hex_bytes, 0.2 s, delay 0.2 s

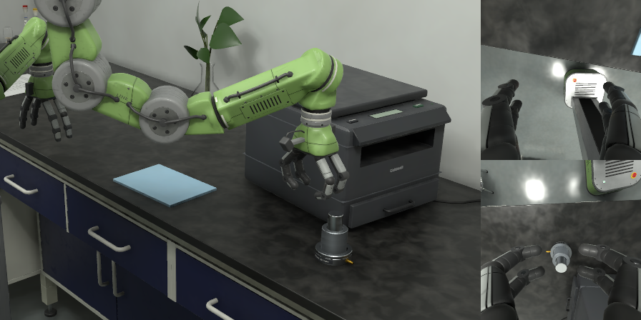R 161 635 1468, 1 100 1, -67 0 75, 50, tips 18 -33 132, 18 33 132, -18 33 131, -18 -33 132. L -503 690 1983, 0 100 0, 78 0 -63, 126, tips 18 74 147, 18 -74 147, -18 -74 147, -18 74 147. Base. Camera 1630, 1 36 93, 100 -2 0

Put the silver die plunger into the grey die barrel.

8008008008008008009A7800800800800800800800800800800800800800800800800800800000800800800800800800800800800800800800800800800
